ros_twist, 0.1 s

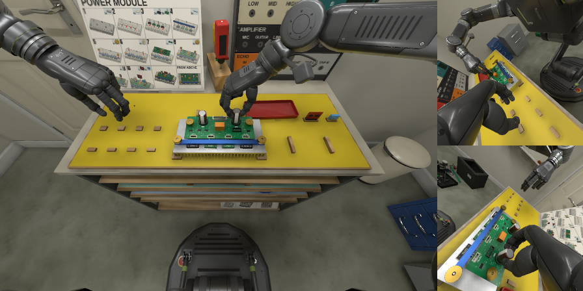R 491 -52 103, 0 -1 -100, 0 100 -1, 17, tips 15 31 124, 24 62 125, 6 62 125, -10 43 56, -22 42 51. L 444 269 146, 0 0 -100, 17 98 0, 34, tips 15 -22 124, 24 -71 125, 7 -71 125, -10 -40 66, -21 -39 60. Base. Head 0 45. Camera 181 1 410, 54 0 -84, 0 -100 0

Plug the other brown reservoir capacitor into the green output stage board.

right_twist: {linear: {x: 0.000, y: 0.000, z: 0.000}, angular: {x: 0.00, y: 0.00, z: 0.00}}
right_gripper: {position: 0.002}
right_thumb: {thumb_x: 0.000, thumb_y: 0.000, thumb_z: 0.000}
right_index: {index_x: 0.000, index_y: 0.000, index_z: 0.000}
right_middle: {middle_x: 0.000, middle_y: 0.000, middle_z: 0.000}
right_ring: {ring_x: 0.000, ring_y: 0.000, ring_z: 0.000}
right_little: {little_x: 0.000, little_y: 0.000, little_z: 0.000}
left_twist: {linear: {x: 0.000, y: 0.000, z: 0.000}, angular: {x: 0.00, y: 0.00, z: 0.00}}
left_gripper: {position: 0.035}
left_thumb: {thumb_x: 0.000, thumb_y: 0.000, thumb_z: 0.000}
left_index: {index_x: 0.000, index_y: 0.000, index_z: 0.000}
left_middle: {middle_x: 0.000, middle_y: 0.000, middle_z: 0.000}
left_ring: {ring_x: 0.000, ring_y: 0.000, ring_z: 0.000}
left_little: {little_x: 0.000, little_y: 0.000, little_z: 0.000}
cmd_vel: {linear: {x: 0.000, y: 0.000}, angular: {z: 0.00}}
head: {pan: 0.00, tilt: 0.00}
